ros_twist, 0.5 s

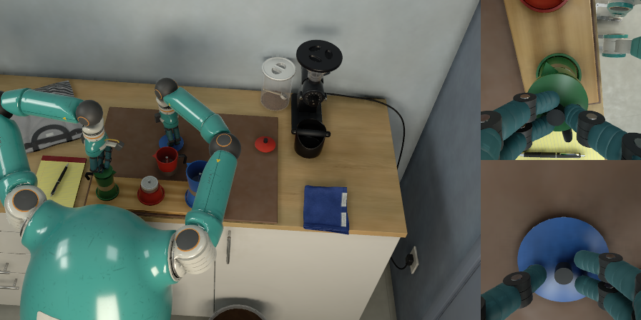R 591 7 41, 1 0 -100, -79 -61 -1, 23, tips 0 -21 145, 12 19 146, -12 19 146. L 329 132 158, -1 0 -100, -100 0 1, 4, tips 0 10 145, 12 -9 147, -12 -12 146. Base. Camera -628 -481 1551, 61 12 -78, 24 -97 4

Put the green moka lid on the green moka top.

right_twist: {linear: {x: 0.000, y: 0.000, z: -0.001}, angular: {x: 0.00, y: 0.00, z: -0.02}}
right_gripper: {position: 0.015}
right_thumb: {thumb_x: 0.000, thumb_y: 0.009, thumb_z: 0.001}
right_index: {index_x: 0.000, index_y: -0.009, index_z: 0.000}
right_middle: {middle_x: 0.000, middle_y: -0.009, middle_z: 0.000}
left_twist: {linear: {x: 0.000, y: 0.000, z: -0.012}, angular: {x: 0.02, y: -0.01, z: -0.02}}
left_gripper: {position: 0.000}
left_thumb: {thumb_x: 0.000, thumb_y: 0.008, thumb_z: 0.005}
left_index: {index_x: 0.000, index_y: -0.006, index_z: 0.003}
left_middle: {middle_x: 0.000, middle_y: -0.007, middle_z: 0.003}
cmd_vel: {linear: {x: 0.000, y: 0.000}, angular: {z: 0.000}}
